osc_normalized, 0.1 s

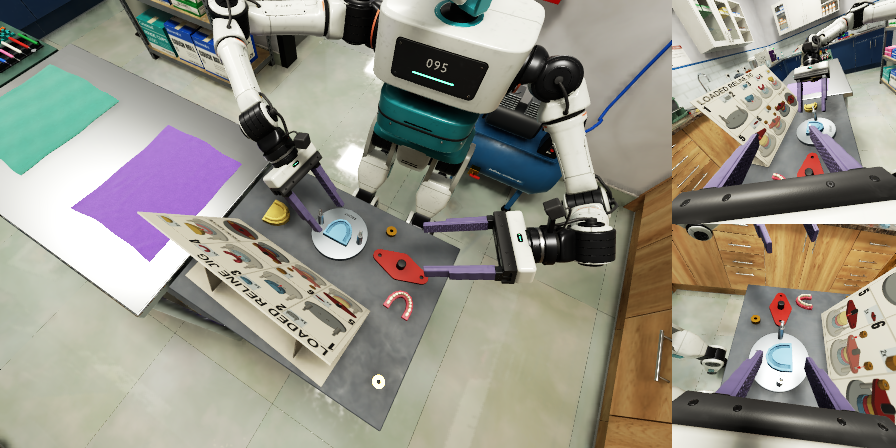R 492 -95 85, 12 65 -75, 99 -17 1, 76. L 510 145 179, 34 -88 -33, -94 -30 -18, 92. Base. Camera 796 86 736, -40 -21 -89, -46 89 0

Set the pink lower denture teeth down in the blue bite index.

[0.021, 0.032, 0.016, 0.021, -0.021, -0.156, -0.19, 0.083, 0.006, -0.130, 0.052, 0.085, 0.123, -0.44, 0.000, 0.000, 0.000]
